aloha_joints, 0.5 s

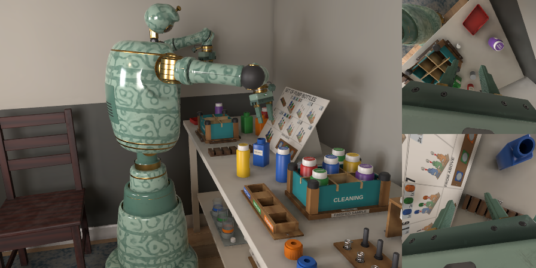R joints 91 52 -89 111 113 -119 -8, 484 -304 959, 8 -24 -97, -96 -29 -1, 64. L joints 112 56 -88 96 146 -128 23, 500 302 1120, 0 0 -100, 91 42 0, 44. Torso joints 327. Base. Camera -415 -1559 1325, 40 88 -27, 90 -43 -4
[1.957, 0.974, -1.541, 1.684, 2.541, -2.230, 0.395, 0.40, 1.585, 0.911, -1.560, 1.930, 1.973, -2.082, -0.147, 0.58, 0.327, 0.000, 0.000, 0.000]

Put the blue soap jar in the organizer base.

[1.957, 0.974, -1.541, 1.684, 2.541, -2.231, 0.395, 0.40, 1.522, 1.359, -1.495, 1.975, 2.016, -1.942, -0.150, 0.58, 0.327, 0.000, 0.000, 0.000]
